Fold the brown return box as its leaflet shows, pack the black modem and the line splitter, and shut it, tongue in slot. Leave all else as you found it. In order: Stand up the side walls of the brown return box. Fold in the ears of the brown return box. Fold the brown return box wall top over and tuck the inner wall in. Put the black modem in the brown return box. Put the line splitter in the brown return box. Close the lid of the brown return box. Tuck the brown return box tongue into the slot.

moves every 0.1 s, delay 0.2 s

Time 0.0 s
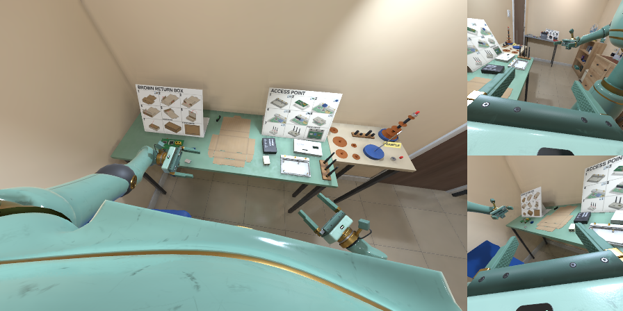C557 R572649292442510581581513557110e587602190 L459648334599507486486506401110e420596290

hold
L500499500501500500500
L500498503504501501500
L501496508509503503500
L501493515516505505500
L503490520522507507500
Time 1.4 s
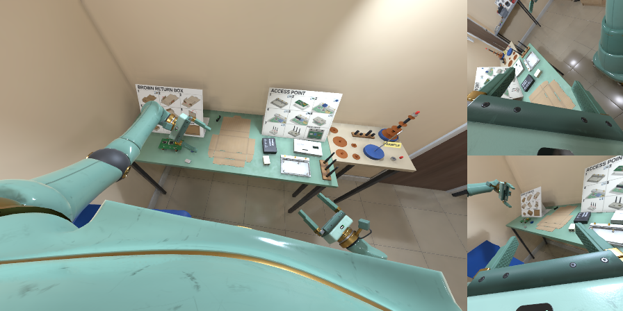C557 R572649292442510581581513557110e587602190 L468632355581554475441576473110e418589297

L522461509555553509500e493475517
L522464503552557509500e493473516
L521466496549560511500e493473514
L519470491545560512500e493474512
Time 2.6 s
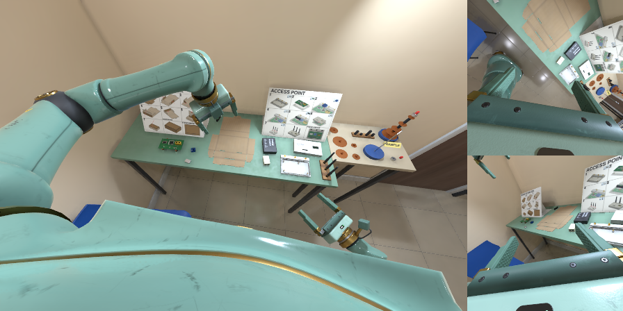C557 R572649292442510581581513557110e587602191 L489600346521595522589472536110e409558313

L499499483509525508500e496488501
L499499487506519506500e497493500
L499499491504513504500e498495500
L499500495502506502500
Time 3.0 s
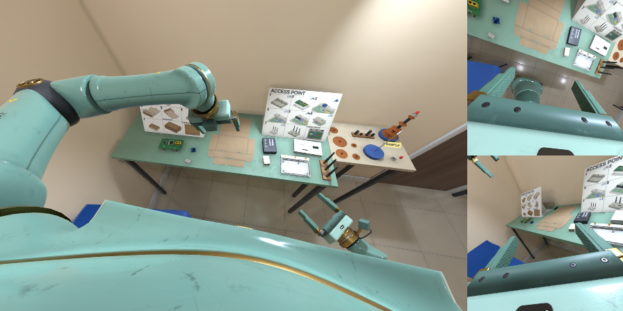C557 R572649292442510581581513557110e587602191 L489599338520593530598483489110e406552313

hold
hold
hold
R500498503
R500494510501502501500
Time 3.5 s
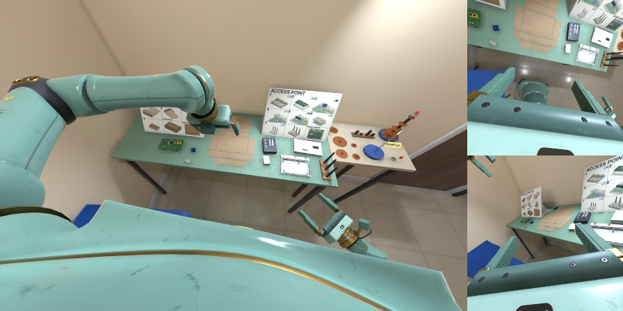C557 R572649292442510581581513557110e587602190 L489599336520593531597486481110e405551313

R499488521503503502500e503503510
R499481532504505504500e506503515
R499474542504506506500e508504520
R498467550504507508500e508505525
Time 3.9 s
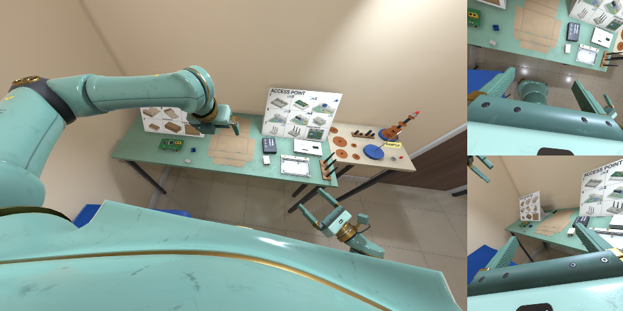C557 R572645298444506583583513555110e587602193 L489599336520593531597486481110e406551313

R496461556503508509500e509505530
R495455560502508511500e510504534
R493451561501508514500e512502538
R489448560498507516500e513499542
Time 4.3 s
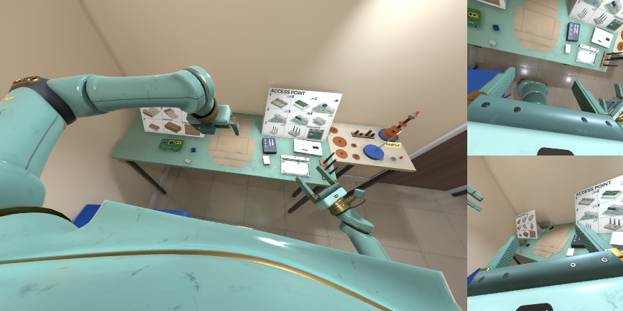C557 R571631320453496588586521547110e591605203 L489599336520593531597486481110e405551313

R485449556495506517500e514496544
R480450552491504517500e515492546
R474454546487501516500
R468459538484499515500
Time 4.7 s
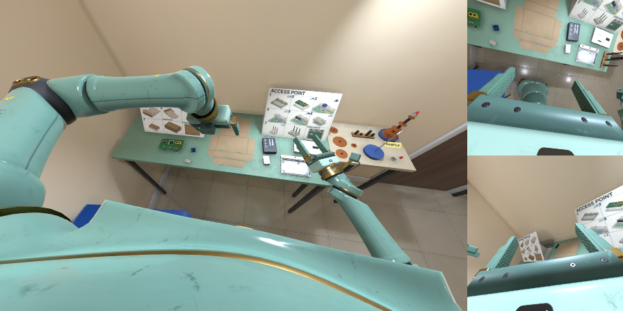C557 R566610344463489592582542538110e596604221 L489599336519593531597486481110e405551313

R464468527481497512500e516478546
R461476517477496509500e516474544
R460485505474494504500e517469543
R463493494473493499500e517465540
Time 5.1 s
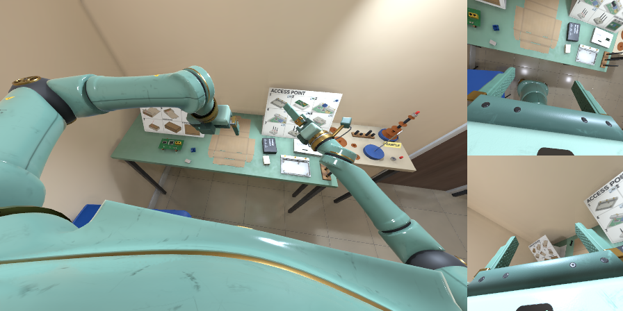C557 R552594359463504593571566526110e602598240 L489599336519593531597486481110e405551313

R468501483472493495500e516463536
R477507474472494490500e515460532
R487511468473494486500e514459528
R496513464474495484500e513459524
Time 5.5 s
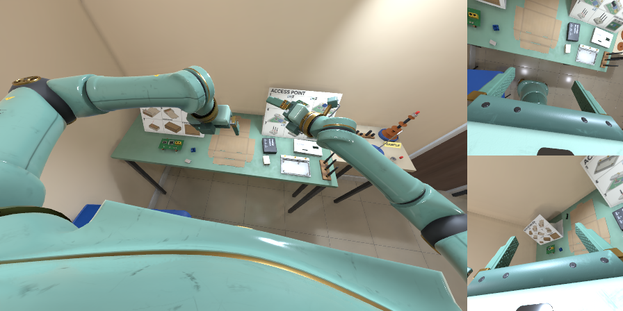C557 R537592356456538581571571505110e608585257 L489599336519593531597486481110e405551313

R505513462476496482500e511462520
R513511462479497481500e509464516
R518508464482497481500e507467512
R522505467484498481500e506470509
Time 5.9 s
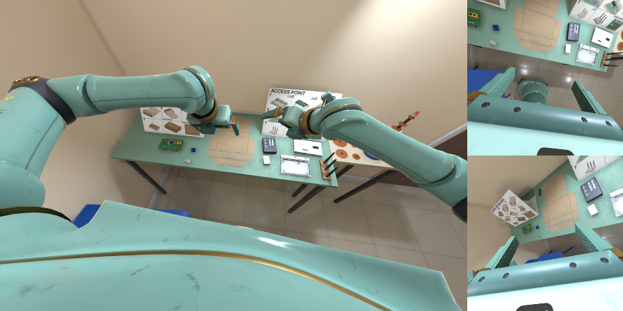C557 R537597342465572560585551487110e613569266 L489599336520593531597486481110e405551313

R522503471487498483500e505474507
R520501476490499486500e504479505
R517500482492499489500e502483504
R513499487494499492500
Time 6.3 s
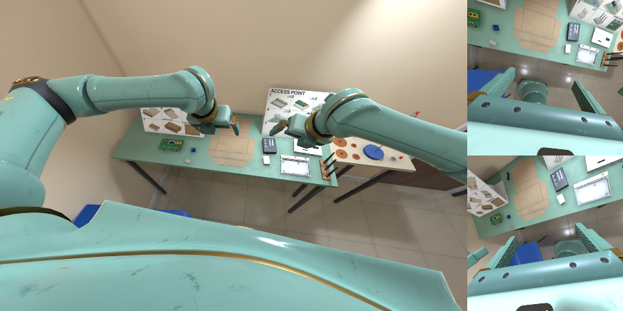C557 R545599329484589543595525482110e616557270 L489599336520593531597486481110e405551313

R508499492496500495500
hold
R500500499499500499500
hold
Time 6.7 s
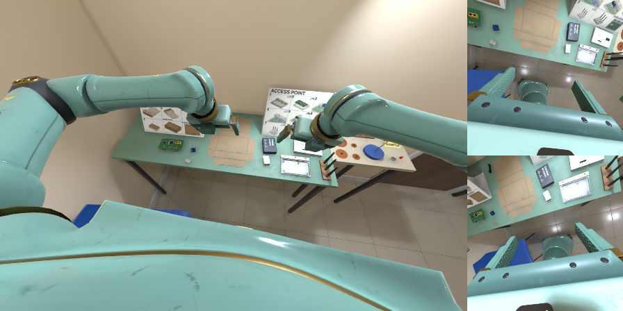C557 R550599324493593536597514481110e617552271 L489599336520593531597486481110e405551313

hold
hold
B502501501
B507504502
B513507504
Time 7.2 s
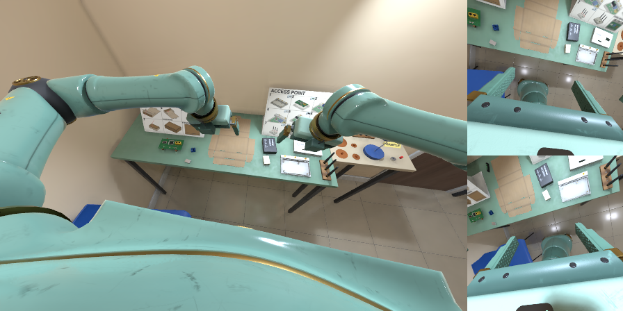C557 R550599324494593536597514481110e617551271 L489599336520593531597486481110e405551313

B517510505
B521512506
B524513507
B526514508
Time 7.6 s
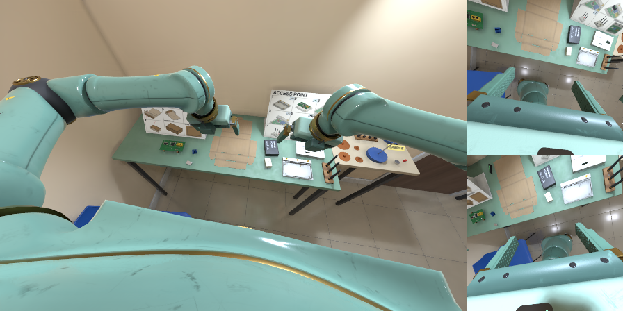C557 R550599324494593536597514481110e617551271 L489599336519593531597486481110e405551313

B526514508
B525514507
B523513507
B520511506
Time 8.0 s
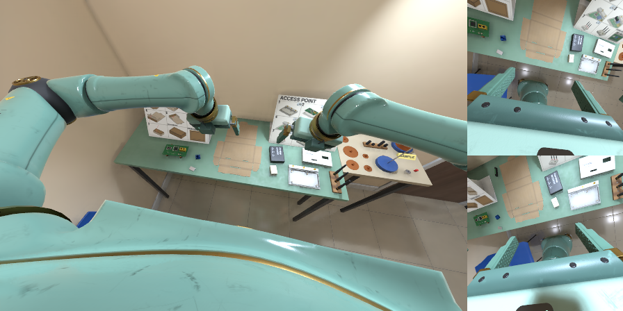C557 R550599324494593536597514481110e617551271 L489599336520593531597486481110e405551313

B515508504
B509505503
hold
hold
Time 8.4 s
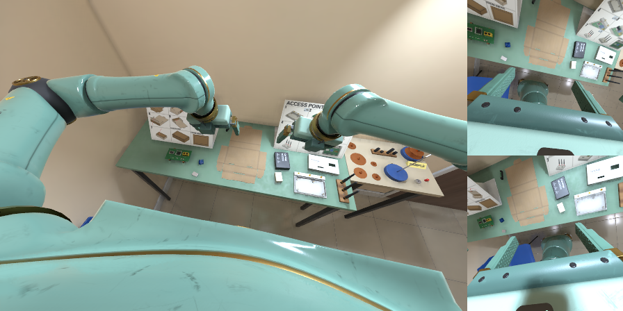C558 R550599324494593535597514481110e618551270 L489599336520593531597486481110e406551312

hold
hold
hold
hold
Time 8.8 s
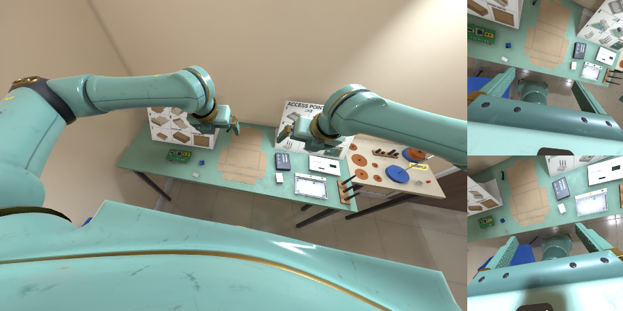C557 R550599324494593536597514481110e617551271 L489599336520593531597486481110e405551313

R500502499 L500502499
R500505499e500505500 L500505499e500505500
R500510499e500509501 L500510499e500509501
R500515500e501513501 L500515500e500513501
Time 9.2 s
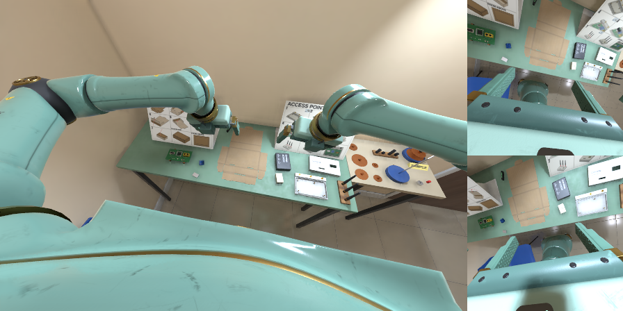C557 R550600324494593536597514481110e617552271 L489600336520593531597486481110e405551313

R500518500e501517501 L500518500e500516501
R500521500e500520501 L500521500e500519501
R500525499e500522501 L500525499e500522501
R500525500e500523501 L500525500e500523501
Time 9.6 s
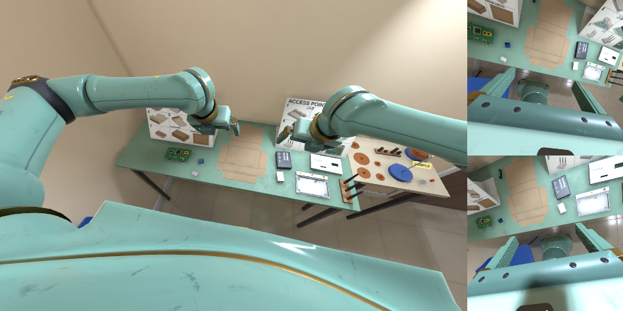C557 R550600324494593536597514481110e617551271 L489600336520593531597486481110e405551313

R500524500e501523501 L500524500e500523501
R500522500e501522501 L499522500e500522501
R500521499e501521501 L499521499e499521501
R500521499e501521502 L500521499e500521502
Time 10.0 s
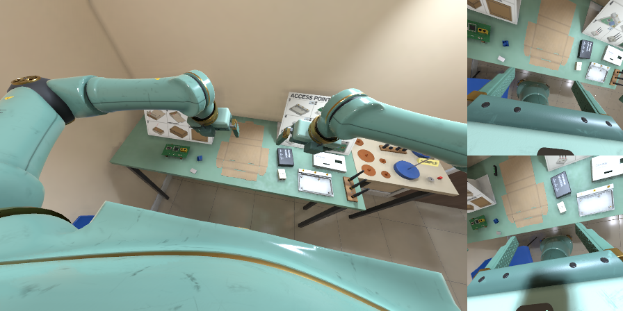C557 R550601323494593536597514481110e617551271 L489601335520593531597486481110e405551313

R500522499e501522502 L500522500e500522502
R500522500e501523502 L500522500e500523502
R500522500e501522502 L500522500e500522502
R500523500e501522502 L500523500e500522502
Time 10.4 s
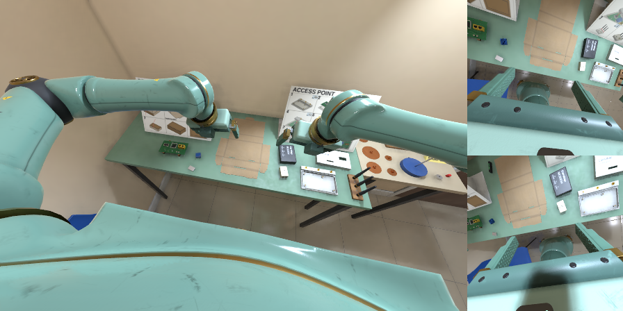C557 R550601322494593536597514481110e618551270 L488601334520593531597486481110e405551313

R500522499e501522502 L500522500e500521503
R500522499e501522503 L500522499e500522503
R500522500e501523503 L500522499e500523503
R500523500e501524503 L500523500e500524503
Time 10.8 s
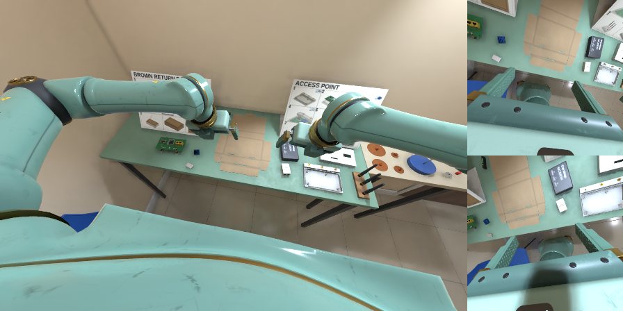C557 R549601321494593536597514481110e618551270 L488601333520593531597486481110e405550312

R500523500e501523503 L500523500e501523503
R500522500e501521503 L500521500e500522503
R500521500e501521503 L500521500e500521503
R500521499e501521503 L500521499e500521504
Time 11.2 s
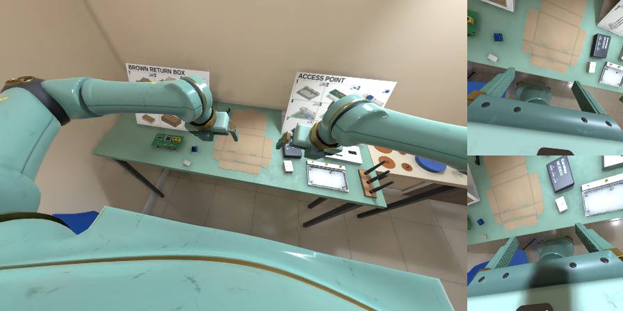C557 R549601319494593536597514481110e618551269 L488601331520593531597486481110e404550311

R500520499e501522504 L500521499e500521504
R500521500e501522504 L500522500e500522504
R500520500e501521504 L500521500e501521504
R500520500e501520504 L500520499e500520505
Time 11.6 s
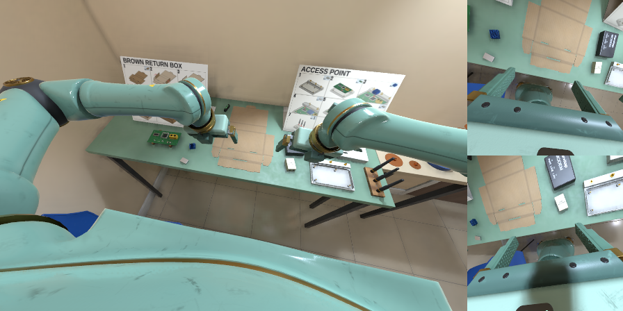C557 R549601317494593536597514481110e618551268 L487601329520593531597486481110e404550311

R500521499e502521504 L500520499e500520505
R500522499e502522505 L500521500e500521505
R500521500e502521505 L500521500e500522505
R500518500e502520506 L500518499e500520506
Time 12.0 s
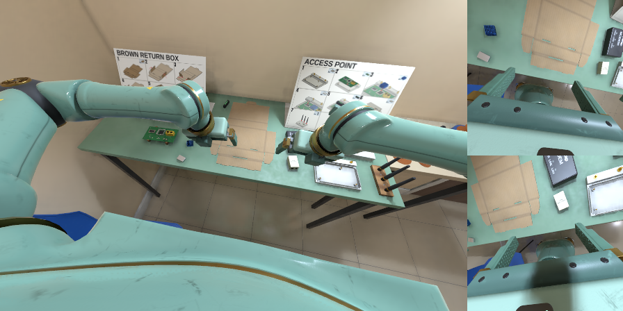C557 R548601314494593536597514481110e618551267 L487601326520593531597486481110e403550310

R500514499e502518506 L500514499e501517507
R499510499e501512505 L500511500e500512505
R500506500e500506503 L500506500e500506502
hold
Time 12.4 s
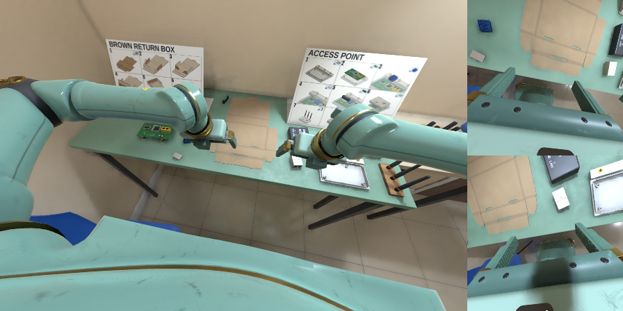C557 R548599311494593536597514481110e619550266 L486599323520593531597486481110e403549309

R500501498
hold
hold
hold
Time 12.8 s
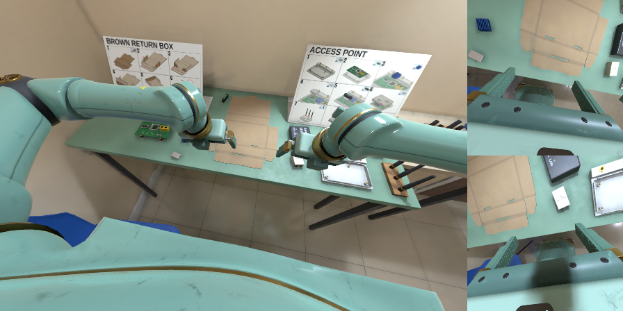C557 R547599310494593536597514481110e619549266 L486599322520593531597486481110e403548309

R496506511498500500500 L499507510498500501500
R493513523496500499500 L499514521496501502497
R490519534493499499500 L498520532494501503500
R488522540492499499496 L498523537493502504497
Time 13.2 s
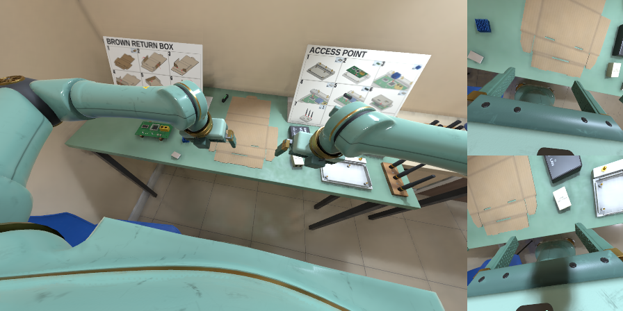C557 R546600313494594534597513481110e617550268 L486601325519594529597487481110e403549310

R487524543492499499500 L498525540493502504500
R486524544492499499496 L498526542493502504500
R486524545492499500500 L498527543492502504500
R486525544493500500500 L498526541492502504500
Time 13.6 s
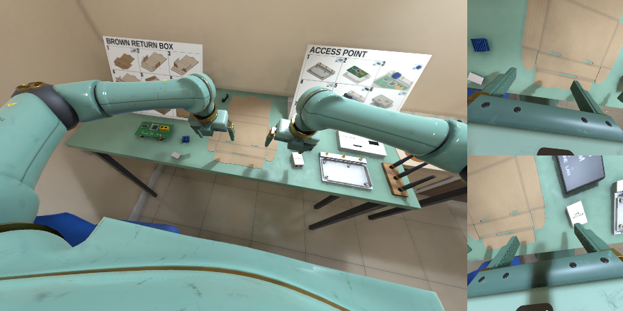C557 R542610330495597522598509481104e606553277 L485611341514597519597490480105e407553311

R489526538493500500500 L498528533493501504500
R491527530493499500500 L499529524493501503497
R494526516494499500500 L499526513494500502500
R497524506495500501500 L500522505496500501500
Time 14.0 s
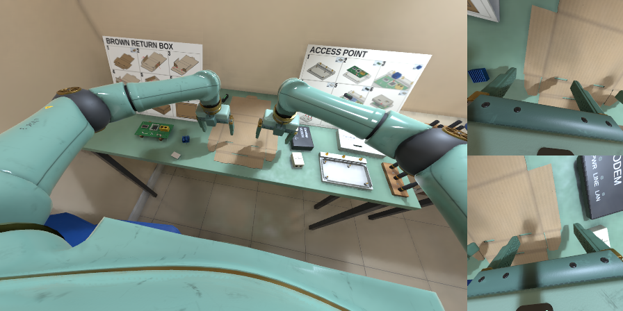C557 R537621347495599509598506480104e588558287 L485623357508599506597494479105e418557313

R500519501497500501500 L500517500497500501500
R500513500498500501500 L501512499498500501500
R500507500499500500500 L500507499
hold
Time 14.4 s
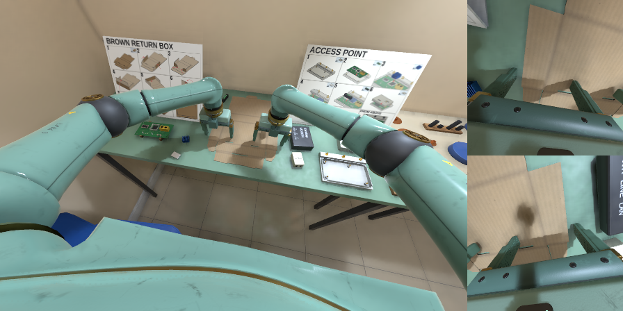C557 R536630350494600502598506480104e577563289 L484631359506600499598494479102e426562314

hold
R500490500 L500492500
R500480500501500500500 L500482500500500498500
R500484501503501500500 L500482501503500498500
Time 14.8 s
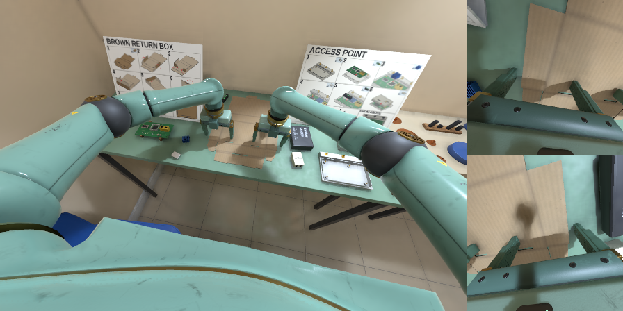C557 R535631350495600501598505480104e576563289 L484632359504600500598496479102e427562314

R498496501504501500500 L499492500504501499500
R499509500501500500500 L499505501501501499500
R500515500498500500500 L500513501498500500500
R500514500497500500500 L500514500497500501500
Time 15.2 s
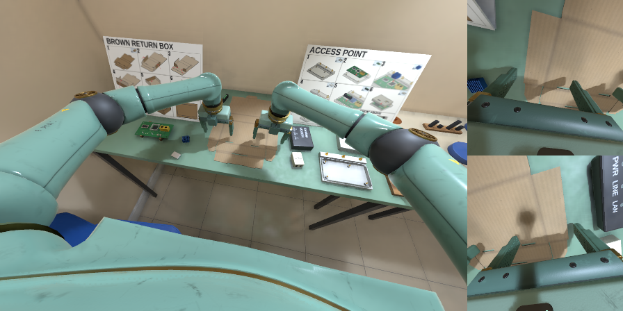C557 R535627351495600505598506480104e579561289 L484627360506600503597495478102e424560314

R500511500498500501500 L500511499497500501500
R500506499 L500506499
L500503499
hold
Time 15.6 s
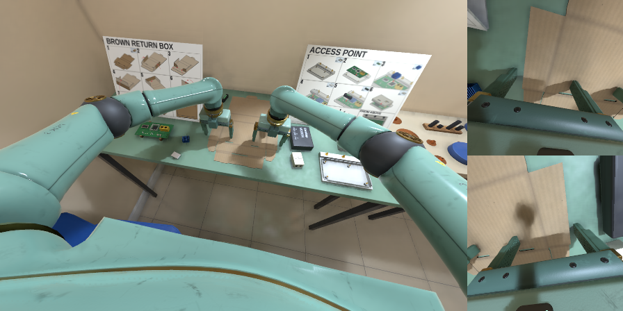C557 R535631351495600502598506480104e575564290 L484632360505600499597495478102e427562314

hold
R500502498 L500501499
R500501497500499501497 L500500500499500499497
R500500497
R500500498500500501497 L500500500500500499497
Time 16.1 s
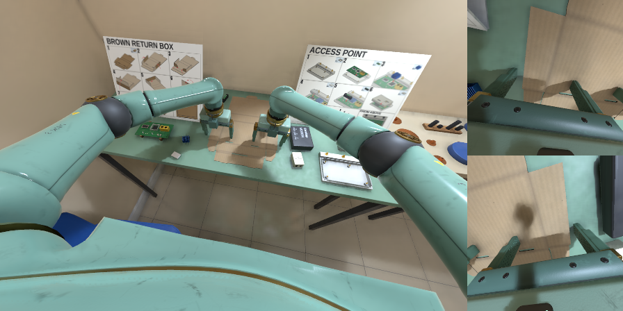C557 R535631351496600502598505480104e575564290 L484632360505600499597495478102e427562314

hold
R500500499499500501497 L500500499500500499497
hold
R500500499500501501497 L500500499500500500497
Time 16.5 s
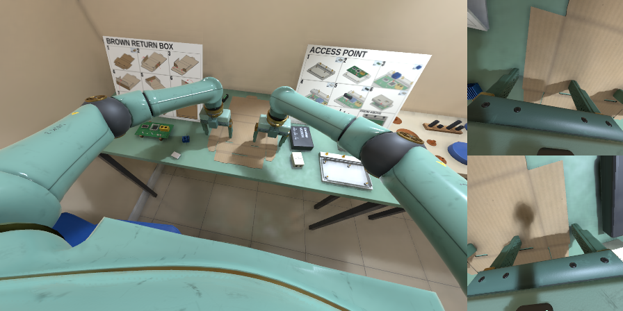C557 R535631350495600501598505481098e576564289 L484631360505600499597495478096e427562314

hold
R500501499500500500497 L500500500500500500497
hold
R500500500500500500497 L500500500500500499497
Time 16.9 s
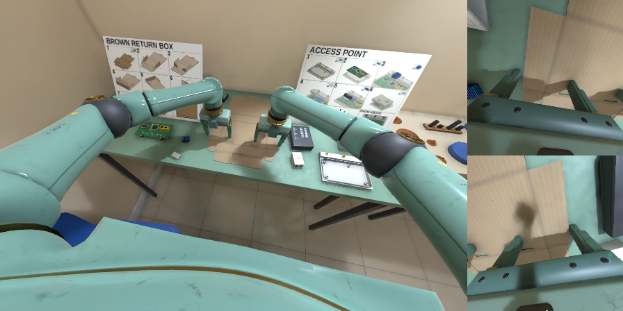C557 R535631350494600501598506480092e576564289 L484632360505600499597495478090e427562314

R500500500
R500500500500500500497 L500500499500500500497
hold
R499500500500500501497 L501500499500500500497
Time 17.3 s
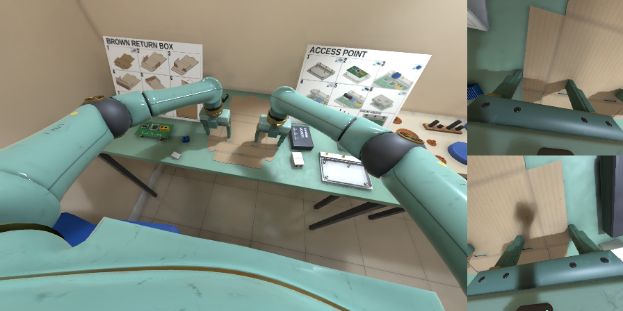C557 R535631350495600501598505480086e576564289 L484631360506600499597494478084e427562314

hold
R498500499500500501497 L502500499500500499497
hold
R497500500500500501497
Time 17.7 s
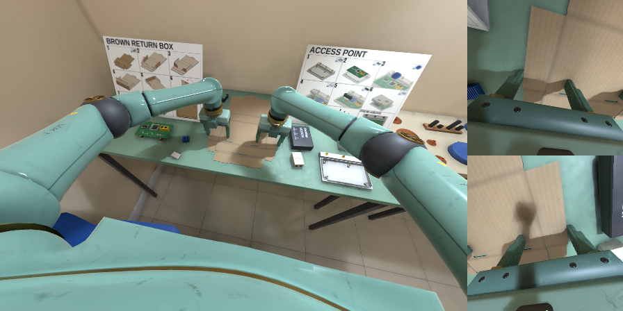C557 R536631350495600501598505480080e576564289 L484632360505600499597495478079e427562314

hold
hold
R496499491 L503499490
R495498481 L502498481
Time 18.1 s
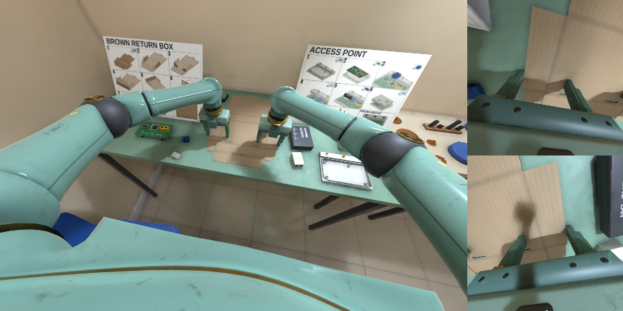C557 R536632350496600501598504480076e576564289 L483632360505600499598495478077e426562314

R495498474 L501498473
R494499470e523500492 L501499469
R494499467500499502500 L500500466499500499500
R493499465 L500500464e482498495
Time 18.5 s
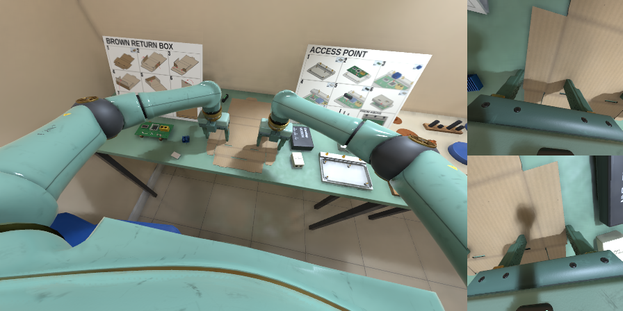C557 R536631344496600501598504480076e582565287 L483631354505600500598495478077e422562313

R492499464 L499499462
R491499464 L498499462
R491499466 L497500465499500499500
R491500469 L497500468
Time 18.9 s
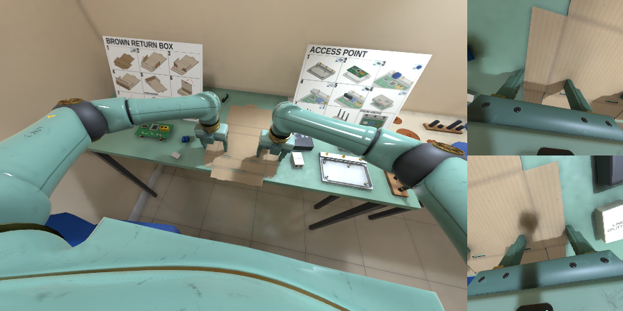C557 R534631330495600502598505481076e591565283 L481631340505600500598495479077e414562311

R492500473 L498500471
R492500477499499501500 L499500476
R494500485 L500500485
hold
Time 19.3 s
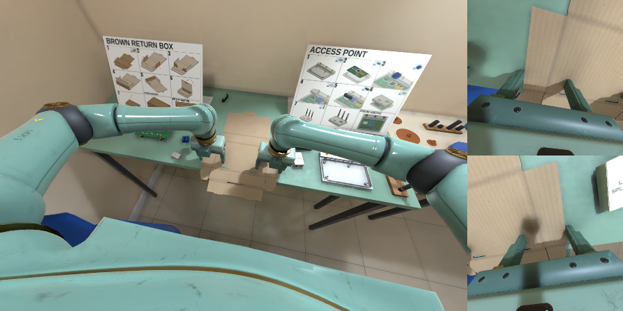C557 R532631317495600502598505481076e596565280 L479632327505600500598495479077e408562308

hold
hold
R496499499500500502516 L503499498499499498516
hold
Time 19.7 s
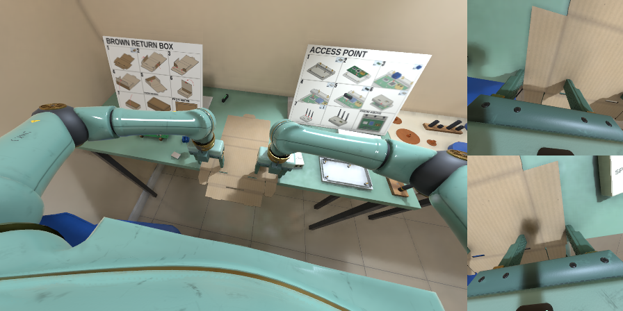C557 R531631314496600501598504481076e597565280 L478632323504600499598496479077e407562307

R499500500 L500500499500500499500
hold
R500498500500500500500 L500498500
R500493500 L500493500
